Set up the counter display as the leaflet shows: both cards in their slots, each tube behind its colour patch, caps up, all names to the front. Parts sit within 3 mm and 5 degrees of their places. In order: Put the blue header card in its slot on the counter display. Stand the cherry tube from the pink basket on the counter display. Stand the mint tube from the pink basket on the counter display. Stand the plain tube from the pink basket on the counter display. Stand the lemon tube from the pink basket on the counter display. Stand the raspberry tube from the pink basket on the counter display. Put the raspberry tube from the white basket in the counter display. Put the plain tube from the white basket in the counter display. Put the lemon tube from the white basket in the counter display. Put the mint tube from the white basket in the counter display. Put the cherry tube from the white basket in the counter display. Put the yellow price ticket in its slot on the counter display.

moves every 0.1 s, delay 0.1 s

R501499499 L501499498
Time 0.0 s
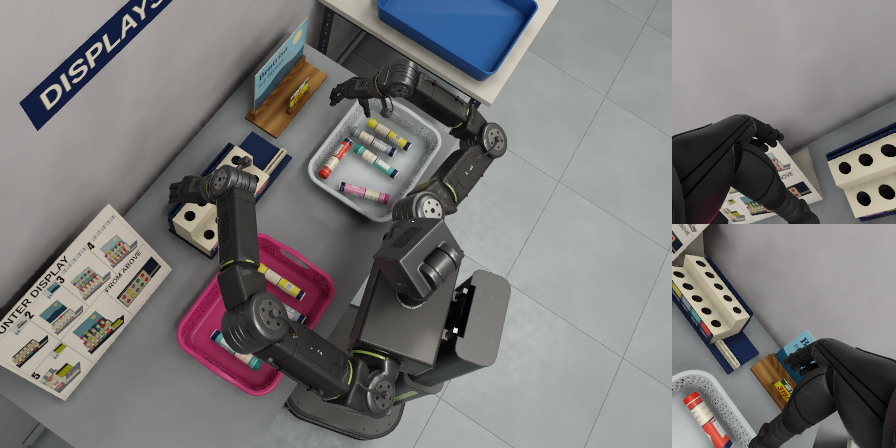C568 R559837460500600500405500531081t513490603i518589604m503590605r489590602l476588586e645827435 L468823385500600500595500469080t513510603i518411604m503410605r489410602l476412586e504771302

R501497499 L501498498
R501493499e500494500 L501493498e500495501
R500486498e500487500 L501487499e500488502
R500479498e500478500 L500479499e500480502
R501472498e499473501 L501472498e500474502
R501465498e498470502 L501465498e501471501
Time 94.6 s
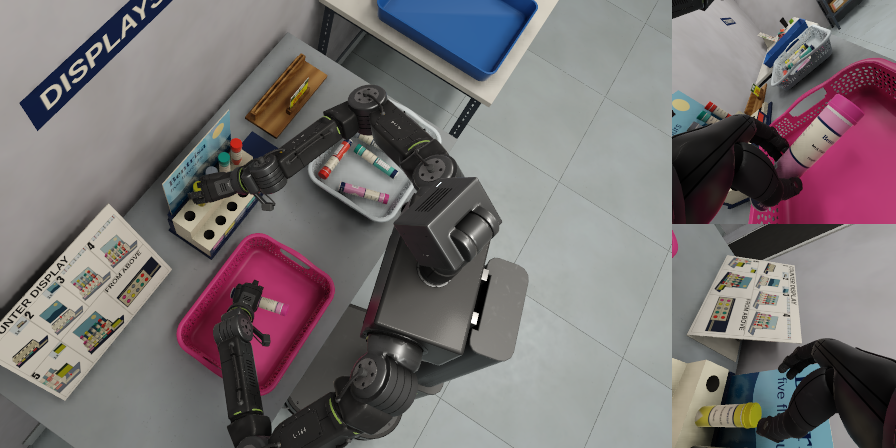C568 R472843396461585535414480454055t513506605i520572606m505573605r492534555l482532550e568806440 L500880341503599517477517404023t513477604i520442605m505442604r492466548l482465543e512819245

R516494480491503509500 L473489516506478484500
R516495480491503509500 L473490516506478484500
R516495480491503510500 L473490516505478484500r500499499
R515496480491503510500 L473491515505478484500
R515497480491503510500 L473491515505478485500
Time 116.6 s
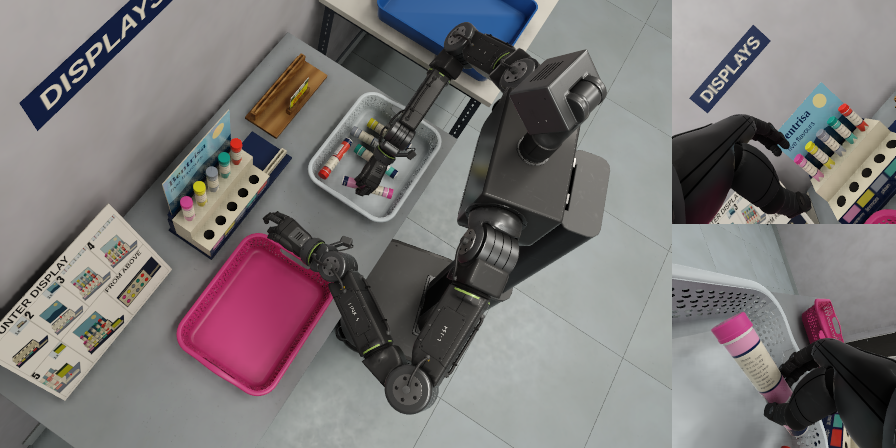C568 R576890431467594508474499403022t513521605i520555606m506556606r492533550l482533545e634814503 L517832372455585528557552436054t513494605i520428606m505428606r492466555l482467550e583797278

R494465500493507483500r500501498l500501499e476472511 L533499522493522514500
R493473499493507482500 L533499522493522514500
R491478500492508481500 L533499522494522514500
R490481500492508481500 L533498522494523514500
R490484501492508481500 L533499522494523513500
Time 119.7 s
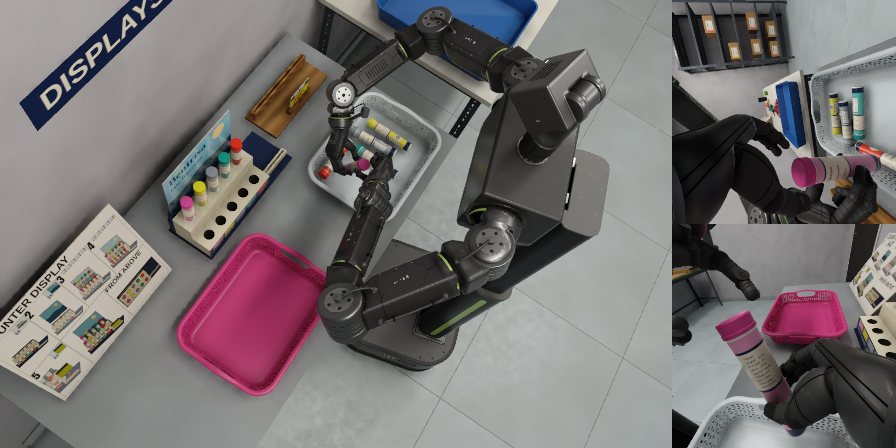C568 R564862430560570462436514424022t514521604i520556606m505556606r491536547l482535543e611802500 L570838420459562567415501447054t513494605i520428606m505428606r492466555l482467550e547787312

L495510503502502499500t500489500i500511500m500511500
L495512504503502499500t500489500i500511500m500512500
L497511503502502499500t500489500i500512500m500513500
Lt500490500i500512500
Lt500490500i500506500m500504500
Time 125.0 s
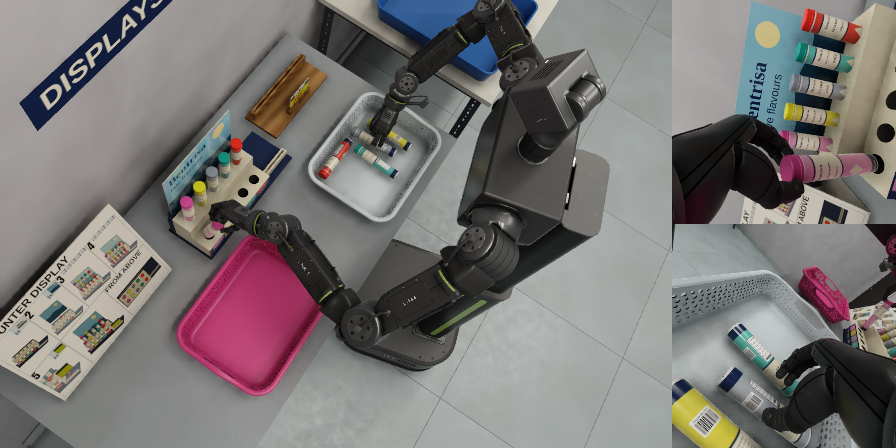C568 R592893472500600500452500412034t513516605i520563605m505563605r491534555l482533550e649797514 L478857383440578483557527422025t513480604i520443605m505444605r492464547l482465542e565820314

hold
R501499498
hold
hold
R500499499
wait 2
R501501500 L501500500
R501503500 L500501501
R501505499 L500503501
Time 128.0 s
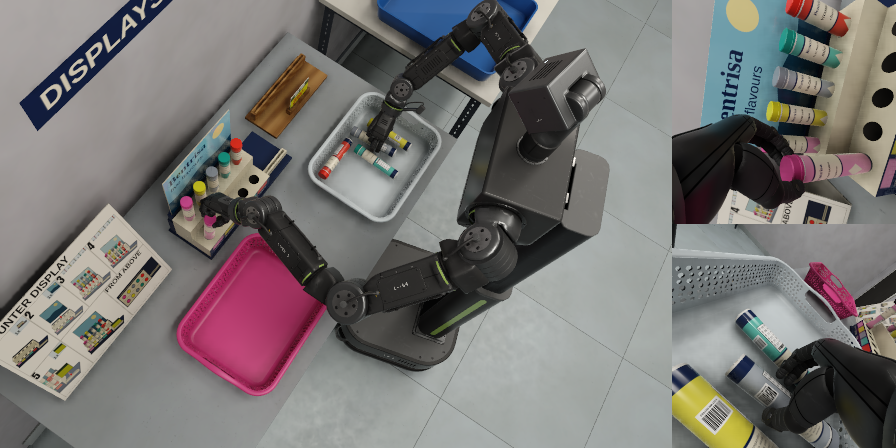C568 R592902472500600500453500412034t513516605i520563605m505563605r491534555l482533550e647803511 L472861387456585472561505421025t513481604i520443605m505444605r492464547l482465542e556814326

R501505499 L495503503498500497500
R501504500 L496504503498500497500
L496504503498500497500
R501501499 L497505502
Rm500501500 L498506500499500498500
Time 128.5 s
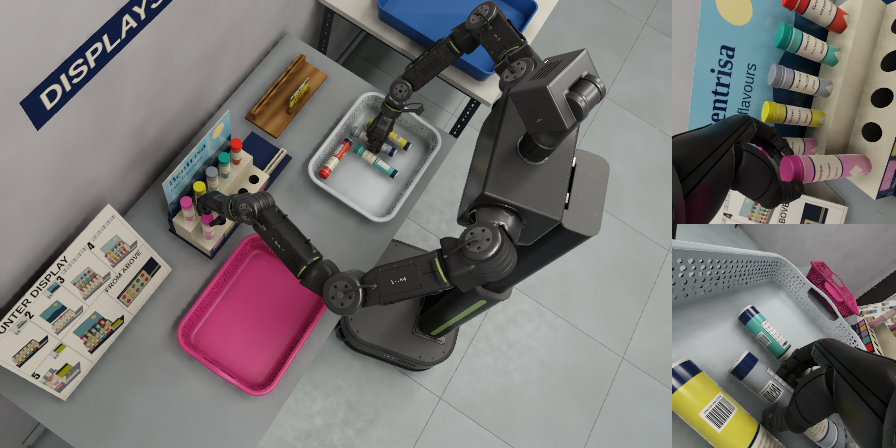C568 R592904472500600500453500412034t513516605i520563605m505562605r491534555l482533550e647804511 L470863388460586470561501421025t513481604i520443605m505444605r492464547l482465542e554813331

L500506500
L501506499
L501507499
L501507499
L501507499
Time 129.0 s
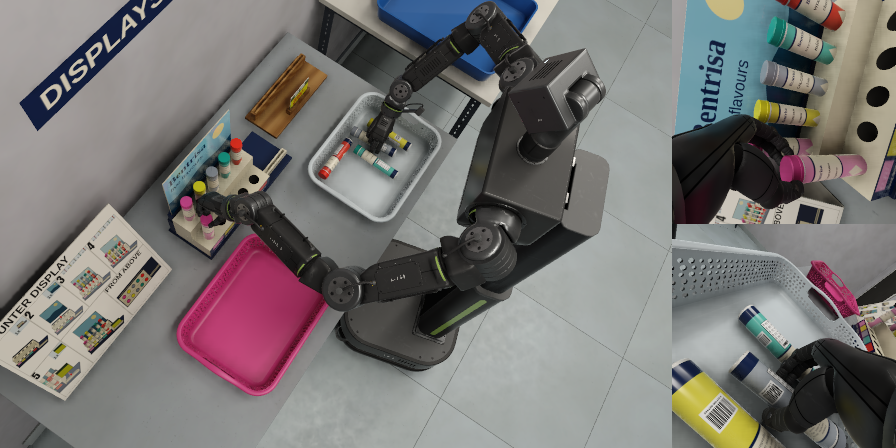C568 R592904472500600500453500412035t513516605i520563605m505563605r491534555l482533550e647804510 L470866389461587469561500421025t513481604i520443605m505444605r492464547l482465542e554814332

L501507499
L501507499
L501507499
L501507499
L502507500
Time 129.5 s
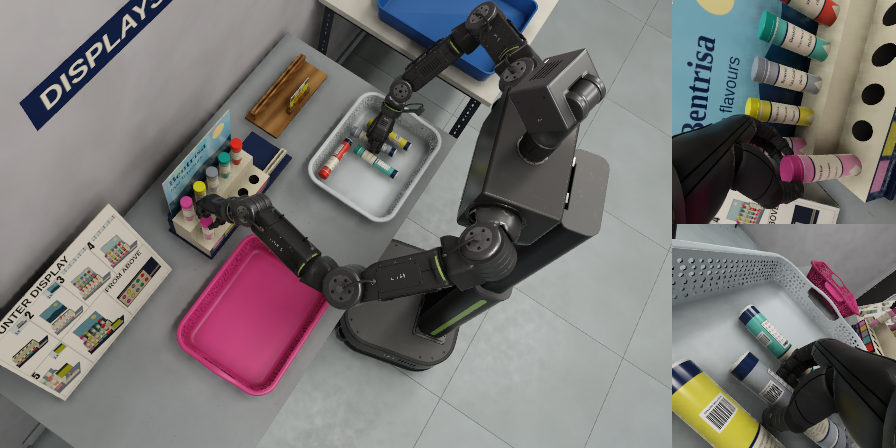C568 R592904472500600500453500412035t513516605i520563605m505563605r491534555l482533550e647804510 L470869389461587469561500421025t513481604i520443605m505444605r492464547l482465542e554814333

L502507499
hold
L501502499
hold
hold
Rt500501500 Li499509498m500509497
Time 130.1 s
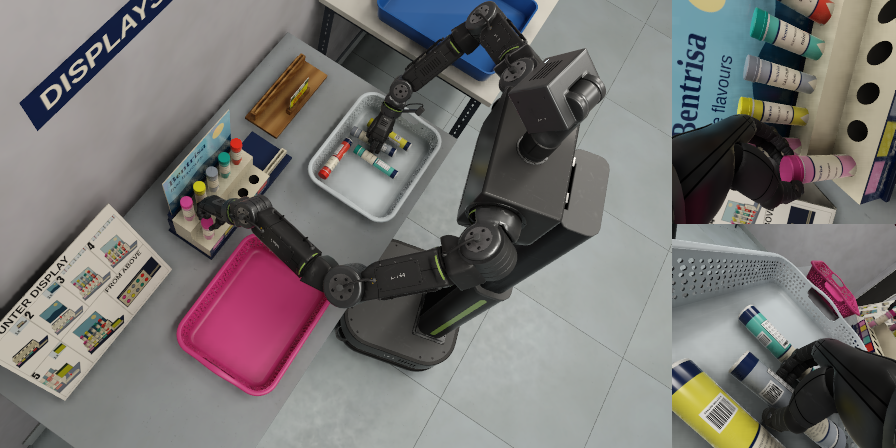C568 R592904472500600500453500412035t513516605i520563605m505563605r491534555l482533550e647804510 L470871389461587469561500421025t512481604i520443605m505444605r492464547l482465542e555815334

Rt500507500i500495500m500494500 Lt501491498i500504499m500505499
Rt500511500i500489500m500489500 L501498499t500501500i499500500m499500500
Rt500504499i500499500m500498500 Li500499500m500499500
Rt501512497i499497499m500497498r500500498l501500499 L502495499t500501500i500498500m500498500
Rt502522492i499493497m500493496l501500498 L505485500500501500500t500501500i500498500m500498500e497494492
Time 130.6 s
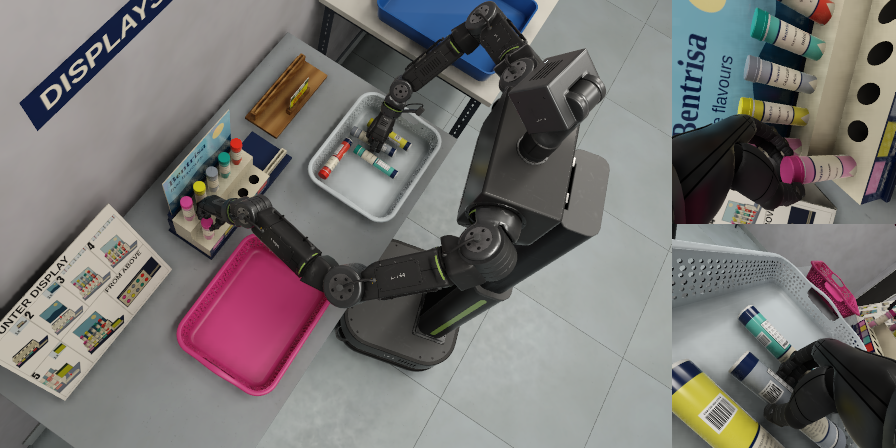C568 R592904472500600500453500412025t513521604i520559605m505559605r491534555l482533549e647804511 L470871389461587469561500421029t512483604i520441605m505442606r492464547l482465542e554815334

R500497499t502524491i499488496m500489495r500500497 L510473501501503500500t500503500i500497500m500497500
R501485499l501500498 L521461501504508499500t500508500i500491500m500490499r500500502l500501501
R501469497500499501500t502523491i498486496m499486495r500500498l500500498 L534456501506514499500t500511500i500488500m500487499r500502505l500502504
R500453492499496504500r500500498l500500498 L544455500509519498500t500508500m500490500r500501503l500501503
R500442486497493507500i499487497r500500498l500500498e514467513 L551459500510523497500r500501504l501501505
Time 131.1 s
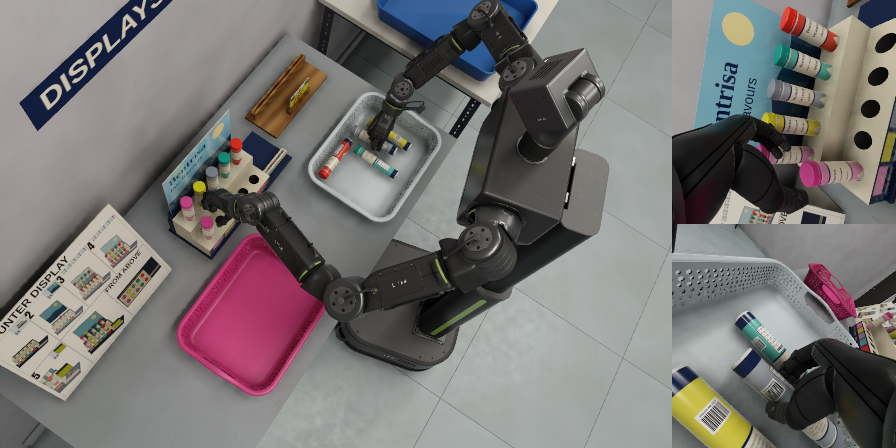C568 R592899472499600500453500412023t513523604i519559605m505558605r492534552l482533546e648802512 L476859390458588476554503416049t512492604i520430605m505430605r492465551l482467545e554813326

R499441478495488510500 L553462499511524497500r500501504
R499445471493485513500t502524491m500488495r500500498l500501498 L554466500511525496500l501500503
R499453466492482515500 L554468500511525496500
R499460464492481517500 L553469501511525496500r500500501l500500501
R498465464492480517500r500501499l500501499 L553470501511525496500
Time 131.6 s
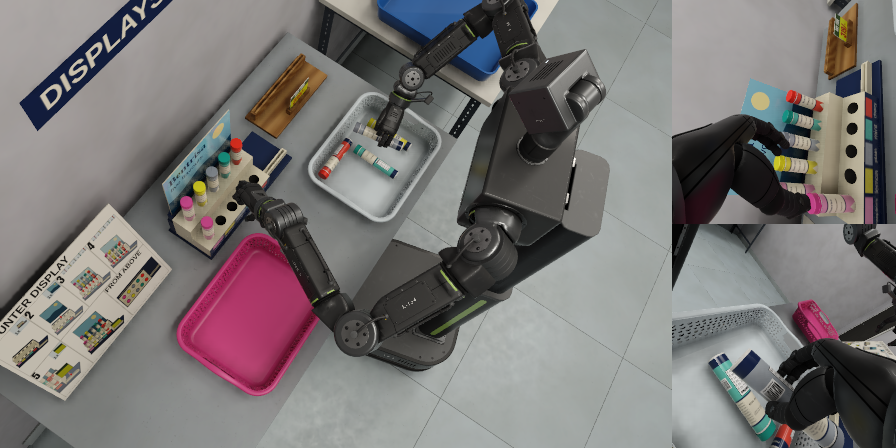C568 R591877461483598491472486405023t513523604i520558605m506558605r492534549l482534544e654791516 L498844392458591505522515404054t512494604i520428605m505428605r492466555l482467549e560806304

R498468464492480517500 L552471500511525496500
R498470464492480517500 L552472500511525496500
R498471464492480517500 L552472501511525496500
R498472465492481517500r500501499 L552473501512525497500
R498473465492481517500 L552473501512525497500
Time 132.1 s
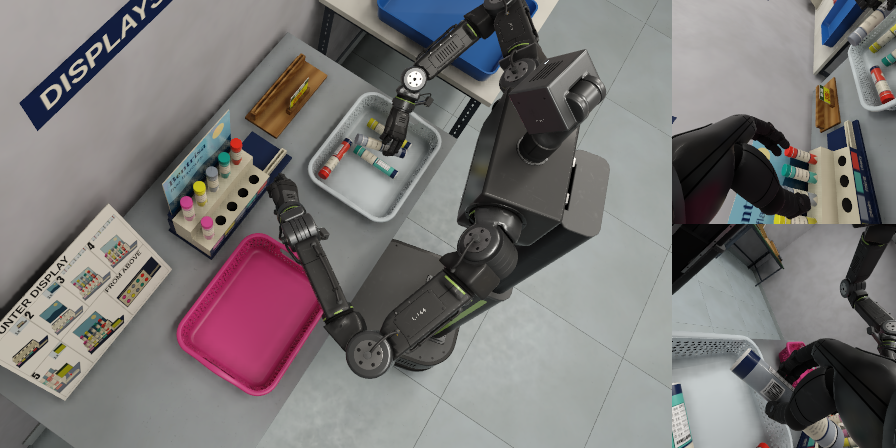C568 R590865447467591474503473404023t513523604i520558605m506558605r492535548l482535543e654792515 L518834393468590529491528404054t512494604i520428605m505428605r492466555l482467550e564800293

R498474465492481517500 L552474501512525497500
R497475465492480517500 L552474502512525496500e509496489
R497475465492480517500 L552474502511525496500
R497476465492480517500 L552475503511525496500
R497475465492481517500e481514494 L551475503511525497500
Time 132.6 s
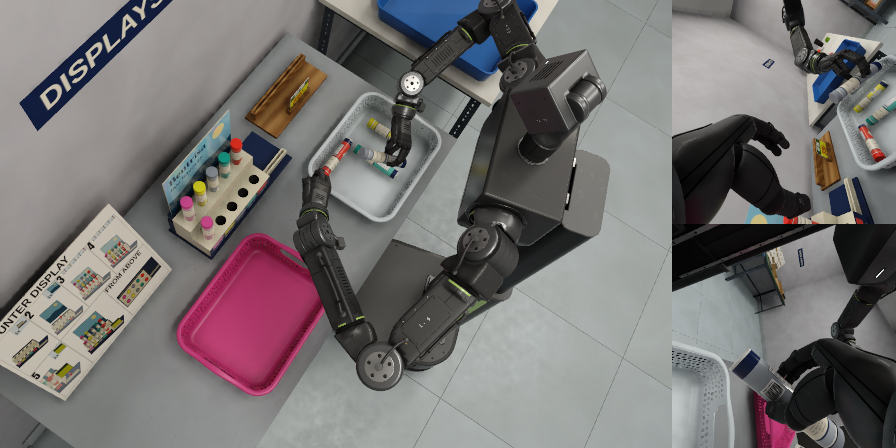C568 R588855433457578455534467412023t513523604i520558605m506558605r492535547l482535543e650797514 L538824395484585550463542417054t512494604i520428605m505428605r492466555l482467550e568798289

R497476465492481517500e479514494 L552476504512525497500
R497476465492481517500 L552478504512525497500
R496476465492481516500 L552480505512525496500
R496477467493482515500 L550484506511523496500
R495478470493484514500 L547489508509521497500
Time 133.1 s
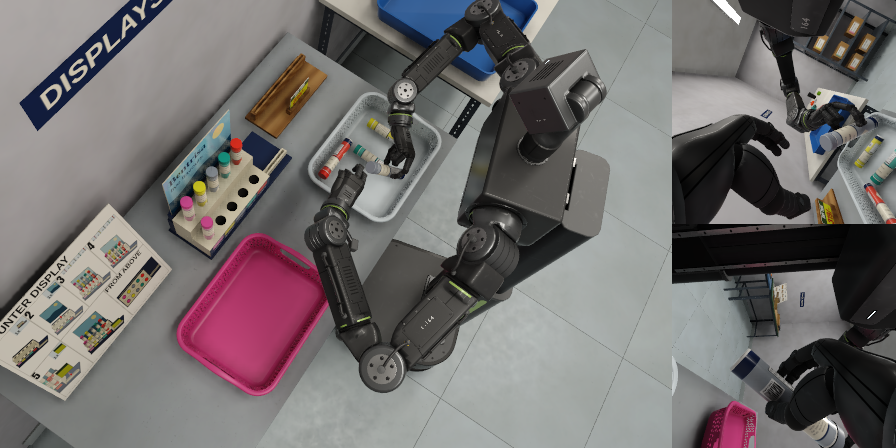C568 R587846419456563436561469427023t513523604i520558605m506558605r492535547l482535543e642803511 L558816397506577564442554439054t512494604i520428605m505428605r492466555l482467550e569801290

R494479474494486512500 L540499510507516498500
R494480478495489509500 L533508512505511499500
R495485485497493506500 L522510509503506499500
L513507506
hold
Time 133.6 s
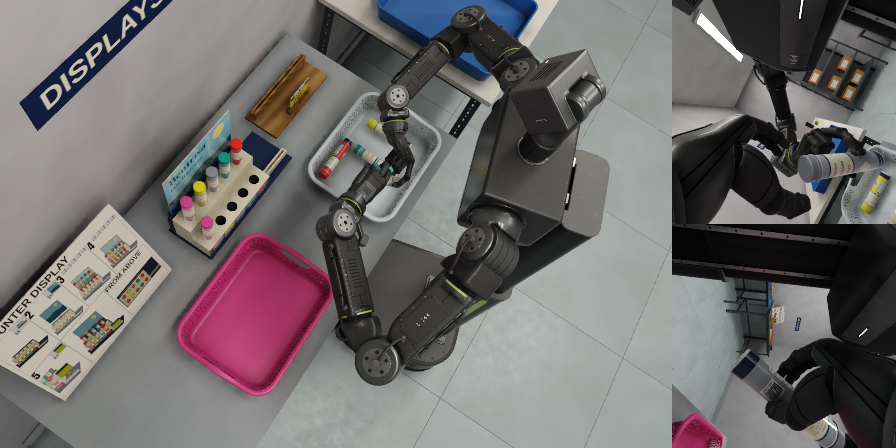C568 R584839411458554427574473438023t513523604i520558605m506558605r492535547l482535543e635807508 L570817401517572567435559452054t512494604i520428605m505428605r492466555l482467550e569807293

R501498499
hold
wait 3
Rt503524491i498487496r500501499
hold
hold
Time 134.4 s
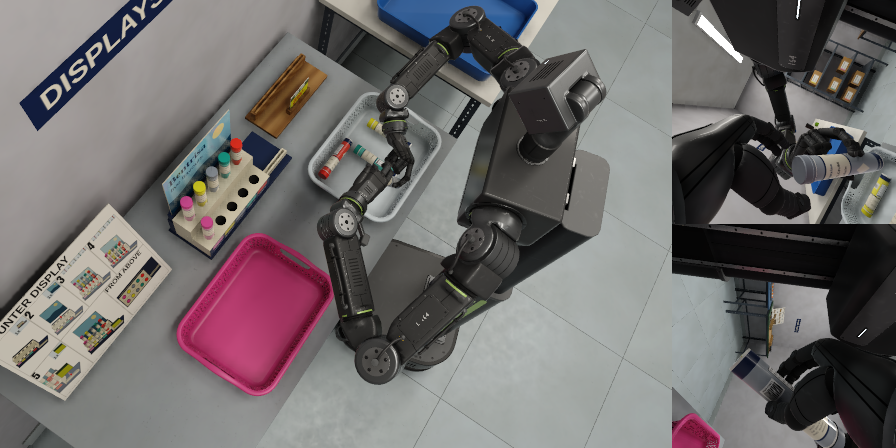C568 R584839411458553426574473439023t514523604i520558605m506558605r492536547l482535543e635807508 L570817402517572567435559453054t512494604i520428605m505428605r492466555l482467550e569808294

L504505501501501500500t500494500i500506500m500506500
L507509502t500488500i500512500m500511500e501503501
L508511502t500488500i500512500m500512500
L508510502501501500500t500489500i500512500m500512500
Lt500490500i500510500m500511500
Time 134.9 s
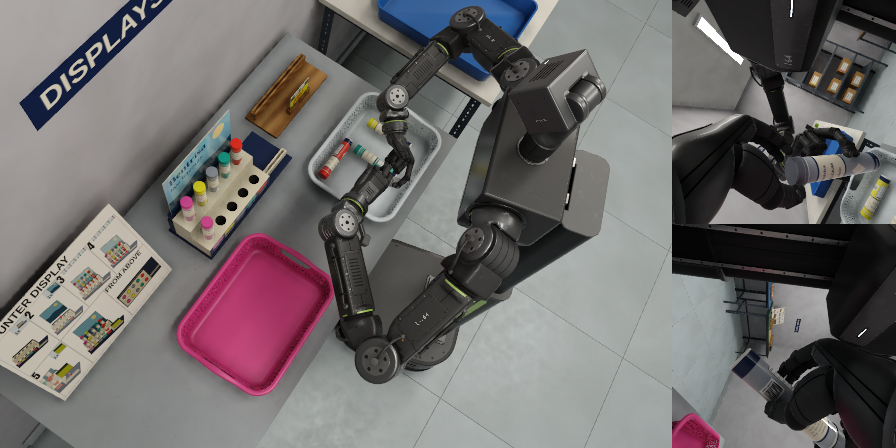C568 R584839411458553426574473439023t514523604i520558605m506558605r492536547l482535543e635807508 L572820402518571568435560454028t512482605i520441605m505440606r492466555l482467550e570809294

Lt500499500i500505500m500501499
Lt501497499i500501499m500503498
R501499500 Lt502488497i499503499m500507497r500500498l500500499
Lt502480495i499507498m500510497l500500498
Lt502478493i499509497m500511496r500500497l501500498
Lm500513496l501500498
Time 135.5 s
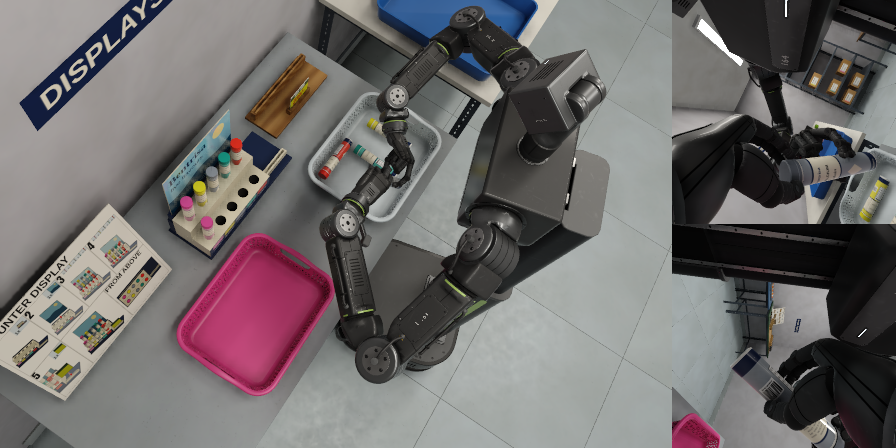C568 R584839411458553426574473439023t515523604i520558605m506558604r492536547l482535543e635807508 L573821402518571568434560455023t513480604i520446605m505442605r492466554l482467548e570809294

Li498508498r500500498l501500498
Rt500519494i499490497m499491497 Lt502480494m499514495r500500498l500500498
Rt500506498i500497499m500497499 Lr500500498l500500498
R501499501t500499500i500501500m500501500
R502499501t500499500i500501500 Lr500500498l500500498
R503498503t500499500i500502500m500502500
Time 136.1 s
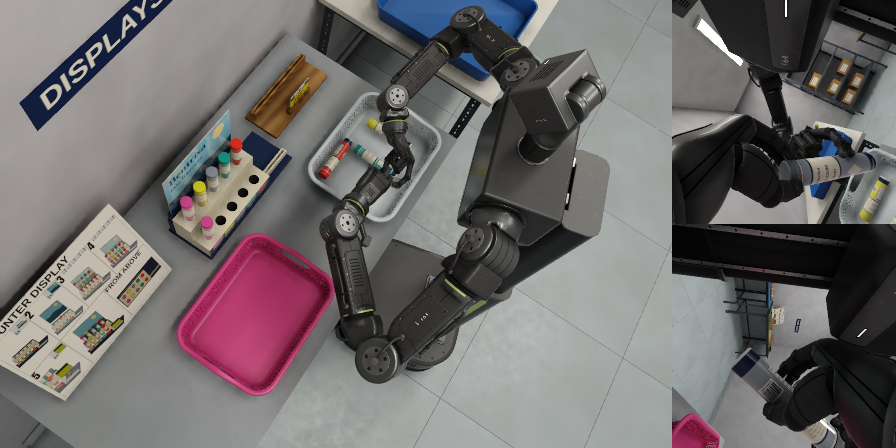C568 R584838411458553426574473439027t515520604i520559605m506559605r492536547l482535543e635807508 L573821402518571568434560455022t513479604i519447605m504443606r492466550l482467545e570809294

R506494510501501499500t500499500i500503500m500503500
R510492520502502497500t500498500i500503500m500503500 L500500499500499500500t501480494r499499499l500499499
R509496528503505493500i500501500m500501500e519479513 L493504496499496500500
R506504533505509488500t500497500r500499501l500500501 L485509492498492501500
R502512533506512484500t499498500r500499503l500499503 L476513492497486502500t500480494r500499499l500499500
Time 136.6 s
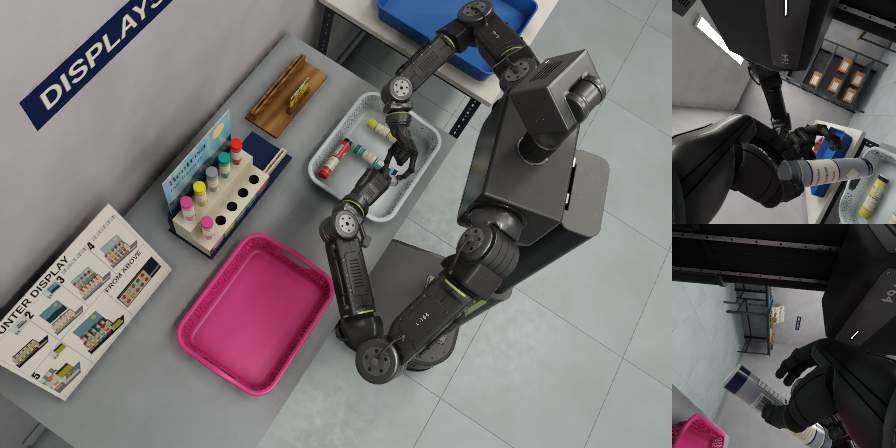C568 R587837419459558430570471435032t515518604i520562605m506562605r492536547l482535543e640801512 L571822402516572568436560452022t513479604i519447605m504443606r491465548l482466543e571809293

R499519531507513482500m500501500r500498506 L469515494496481503500
R498523529508514481500t498499500l501499504 L465515496495478503500
R498525528508514481500l500500503 L464515498494476503500
R499525529508514481500r500500502 L464514500494475504500
R500526529508515481500l500500501 L464513501494474504500
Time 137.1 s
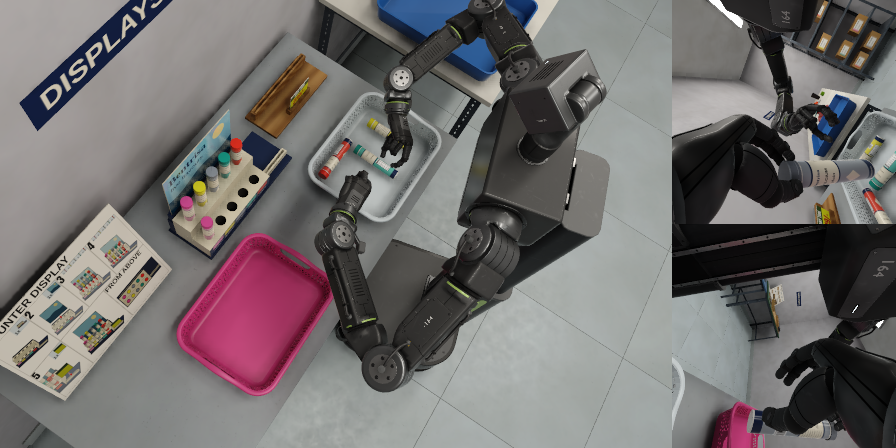C568 R586846431463574443549463421034t513516604i520562605m506563605r492534553l482534548e645797514 L557828400495577564450554432022t512479604i519448605m504443606r492465548l482465543e573806289

R501526529508515481500r500500502l501499502 L463513502494474504500
R502526529508515482500 L463513501494474504500
R502526530508516482500 L463513502495475504500
R504526530508516482500r500500501 L464512502495475505500
R506525531507516482500 L464512503495475505500
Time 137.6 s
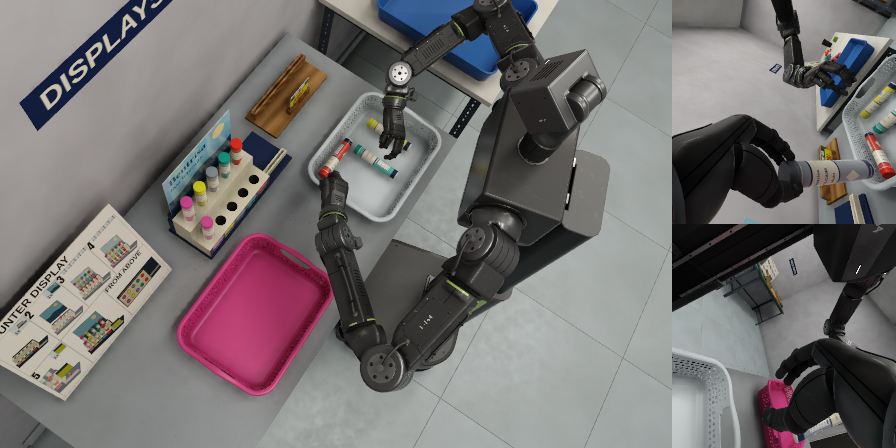C568 R586857443473587458522463410034t513516604i520562605m506563605r492534555l482533550e648795514 L542834400472581552474545415022t512479604i519448605m504443606r492465548l482465543e571803289

R507525531507516482500 L464511504495475505500
R508525532507516483500 L463512504495474504500
R509525532508517483500e505493502 L462512504495474504500
R511524533508517483500e505490503 L461513503495473504500
R512523533508517483500e505492502 L461513503494473504500
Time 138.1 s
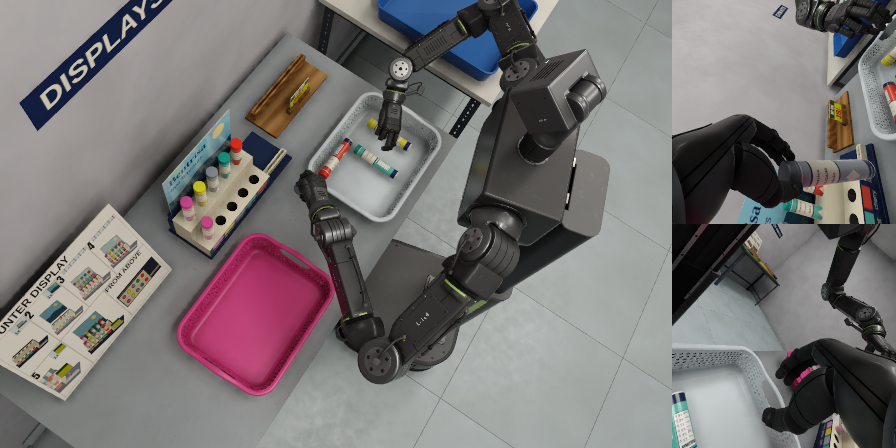C568 R589867456487595472494471405034t513516604i520562605m506563605r492534556l482533550e651793515 L527840401454582534500538407022t512479604i519448605m504443606r492465548l482465543e573814296

R514523534508518483500 L461514503494473504500
R515523534508518484500 L461515504494473504500
R517524535508518484500 L461515504494473505500
R518524534507518484500 L461516505494473505500
R519525533507517485500 L461516505494474505500
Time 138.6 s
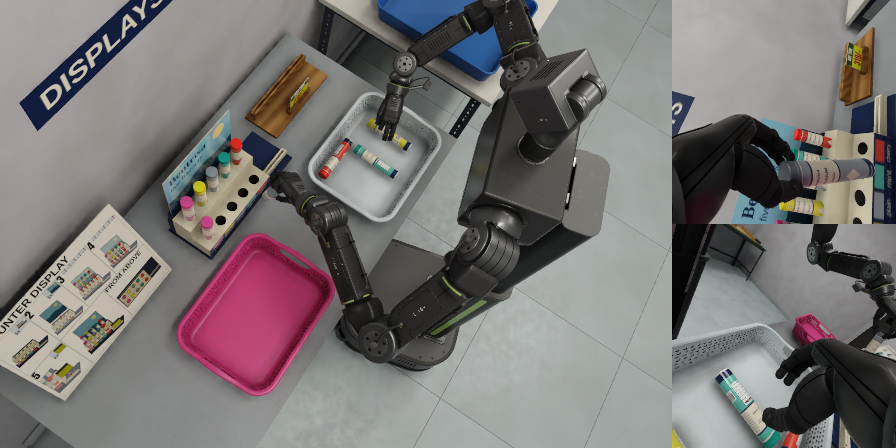C568 R595877469503598483466485407034t513516604i520562605m506563605r492534556l482533550e654791516 L511846402442581509530531410022t512479604i519448605m504443606r492465548l482465543e576827311

R519526532507517486500 L462517506494475504500
R518530527507515488500 L464518506495478504500
R517533521506512490500 L467519507496480503500
R513533512 L472520507497485503500
R509529506502504497500 L479519507498490502500
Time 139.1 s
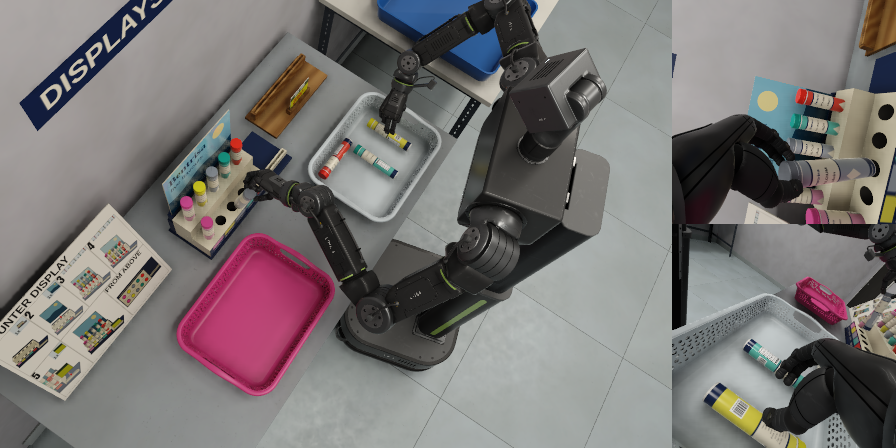C568 R602888480516598488448499415034t513516604i520562605m506563605r492534556l482533550e654793515 L496853404440579487554528420022t512479604i519448605m504443606r492465548l482465543e576834329

R506521501501502499500 L487515505
hold
hold
Lt500480494i500506498r500499499
hold
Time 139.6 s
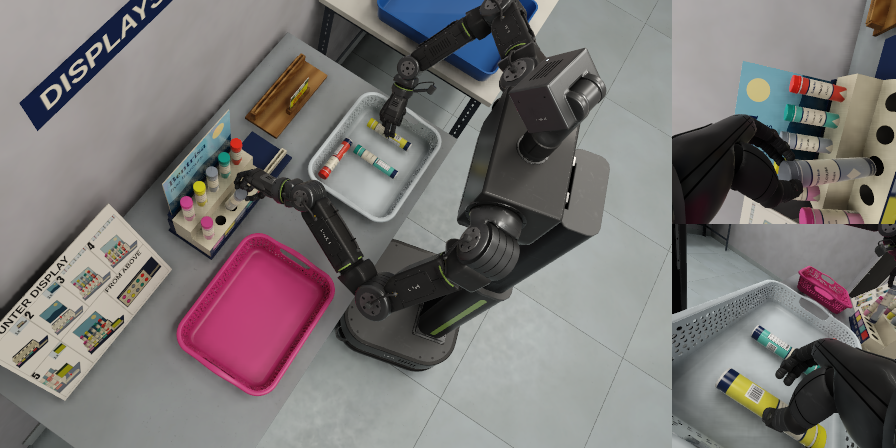C568 R603894481517598489446500416034t513516604i520562605m506563605r492534556l482533550e654796514 L493857405440578483557527422022t512479604i520448605m504443606r492464547l482465543e576835333

hold
hold
hold
R500498498 L500499498
hold
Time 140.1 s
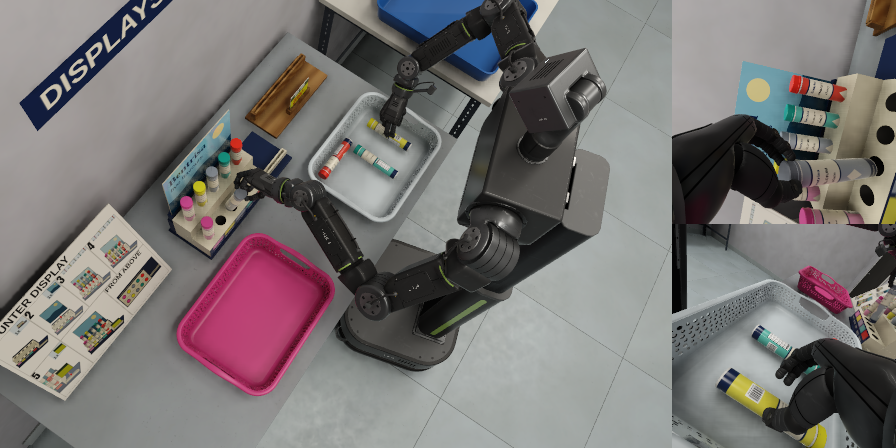C568 R603894481517598489446500416034t513516604i520562605m506563605r492534556l482533550e654796514 L493857405440578483557527422021t511479604i520448605m504442606r492464547l482465543e576835333

hold
hold
hold
R500501499 L501499499
R501503498 L503500500500500501500
R501505497 L504501502500501502500
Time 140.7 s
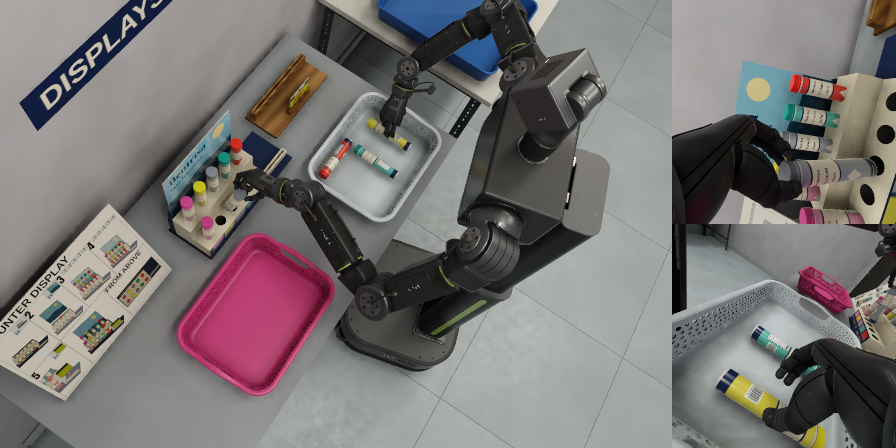C568 R603894480517598489446500416034t513516604i520562605m506563605r492534556l482533550e653796514 L493857405440578483557527422021t511479604i520448605m504442606r492464547l482465543e576835333

R502506497501500500500 L505502502
R502507498 L505503502
R502507498 L503505501
R502507498e495504499 L503505500
R501506497e495504499 L503503499500500499500
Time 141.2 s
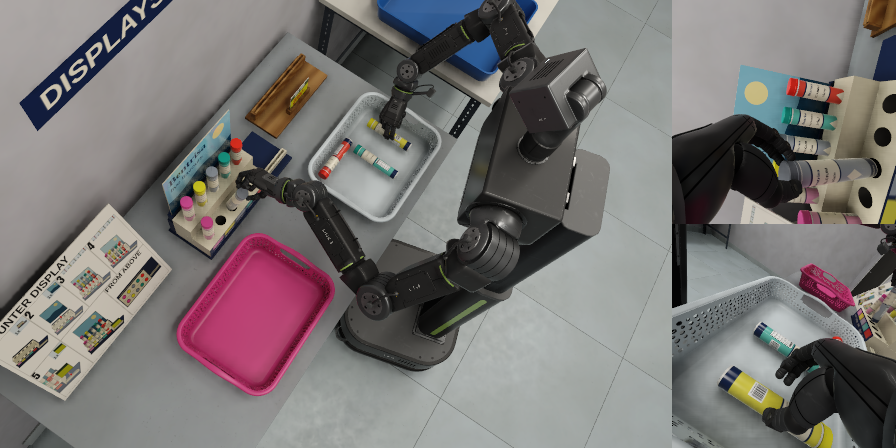C568 R603897480517598489446500416034t513516604i520562605m506563605r492534556l482533550e653797513 L494859406438577484556528422021t511479604i520448605m504442606r492464547l482465543e577836334

R501506498e495503499 L502500498499500498500
R502507498 L501499498497500496500
R502506498 L499498499497500495500
R502506498 L497499501496500495500
R502504498 L495499503497500495500
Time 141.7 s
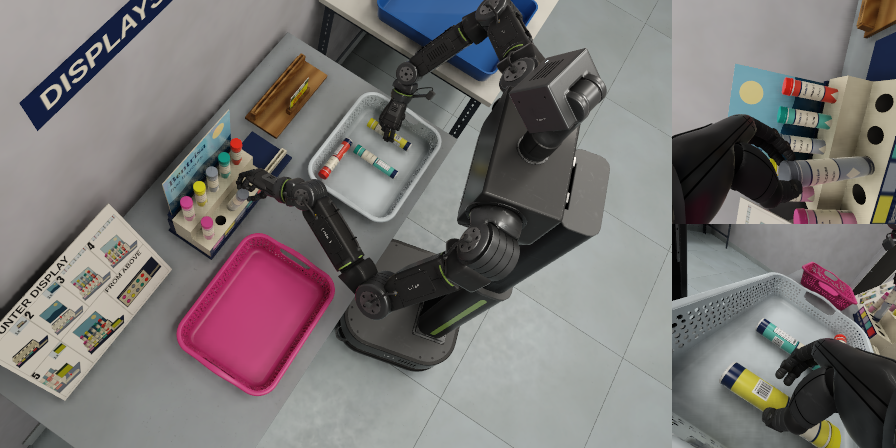C568 R604899480517598489446500416034t513516604i520562605m506563605r492534556l482533550e651799513 L494859406442579481557523421021t511479604i520448605m504442606r492464547l482465543e575835335

R502504498 L494499503496500495500
R502503498 L494499503497500495500t502480494m501514494
R501503499 L494500503497500495500
R501503499 L494501503497500495500
R501503499 L494500504497500495500
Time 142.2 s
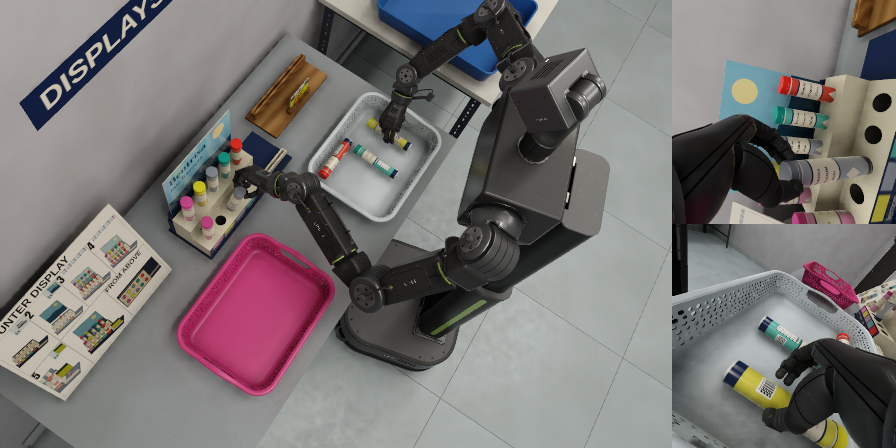C568 R604901479517598489446500416034t513516604i520562605m506563605r492534556l482533550e651800513 L491859408447582478558516420021t512479604i520448605m506443606r492464547l482465543e571832338

R501504498 L494501503497500496500
R501504498 L494501503497500496500
R501504498 L495501503498500496500
R502504498 L495501503498500496500
R502504498 L495502503498500496500
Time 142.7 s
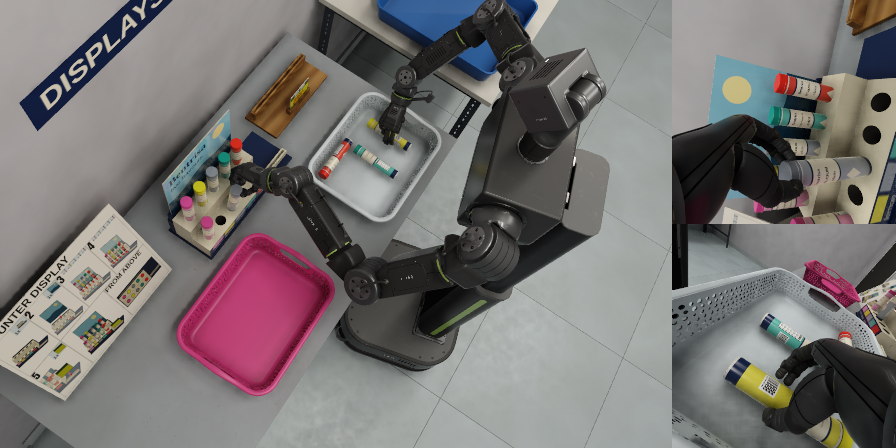C568 R604903479517598489446500416034t513516604i520562605m506563605r492534556l482533550e651801512 L489860409452584475559510420021t512479604i520448605m506443606r492464547l482465543e568830342

R502504498 L495503503498500496500
L495503503498500497500
R501501499 L495503503497500497500
L495503502498500497500
L496504502498500497500
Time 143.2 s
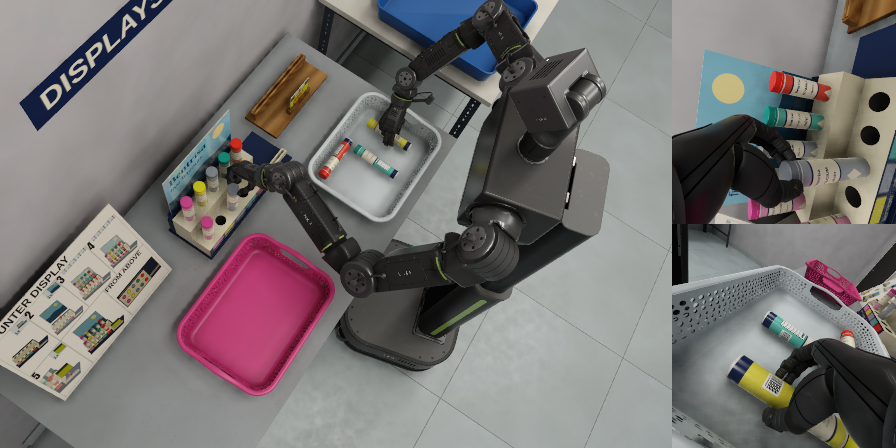C568 R605904479517598489446500416034t513516604i520562605m506563605r492534556l482533550e651802512 L487862411456585472559504420021t512479604i520448605m506443606r492464547l482465543e566828345

L497505501498500497500
L498506501
L499506500
L500507499
L501507499
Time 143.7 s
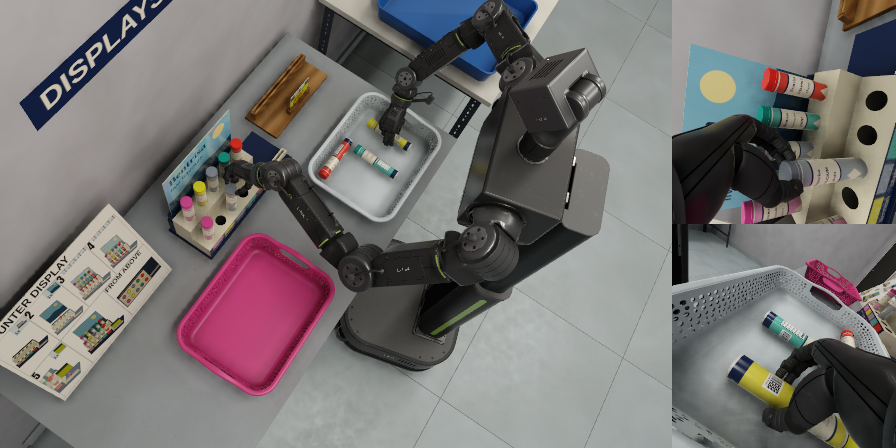C568 R605904479517598489446500416034t513516604i520562605m506563605r492534556l482533550e651802512 L486864412458586470559501420021t512479604i520448605m506443606r492464547l482465543e565827348

L501507498
L501507499
L501507499
L501507499
L501507499
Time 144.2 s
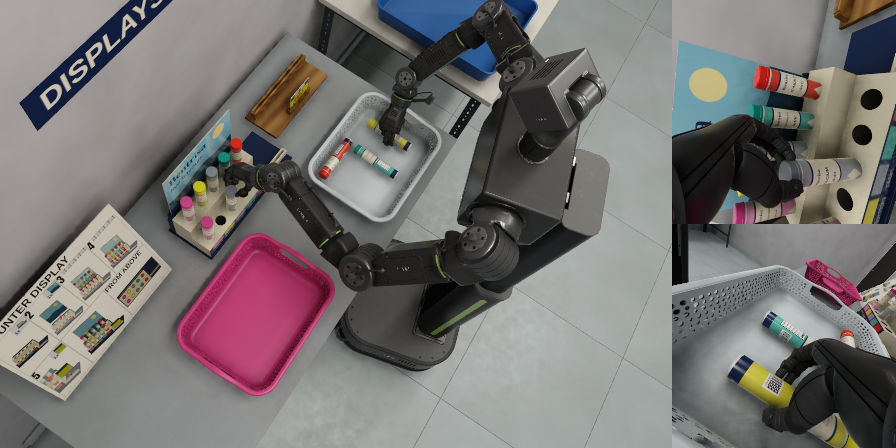C568 R605904479517598489446500416034t513516604i520562605m506563605r492534556l482533550e651802512 L486868412458586470559501420021t512479604i520448605m506443606r492464547l482465543e565827348

L501507498
L501507499
L501506499t502479494
L501504499
hold
